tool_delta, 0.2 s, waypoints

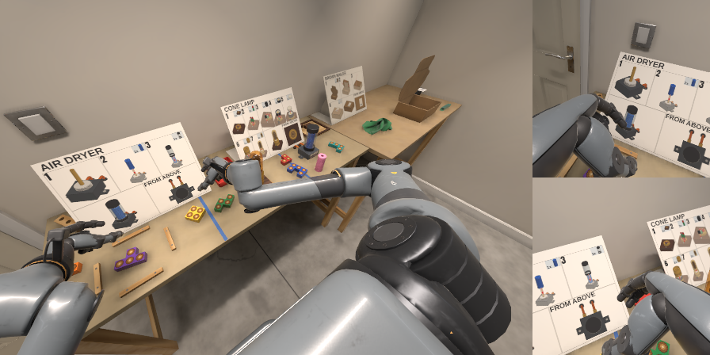R -208 425 422, -74 67 -2, -3 0 100, 64, tips 17 6 124, 27 86 125, 6 87 125, -13 41 66. L -415 424 228, 21 69 69, 95 1 -30, 29, tips 16 -15 123, 26 -77 125, 6 -44 74, -13 -40 66. Base. Head -33 45. Camera 594, 0 71 71, 100 0 0

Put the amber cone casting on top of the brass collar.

done
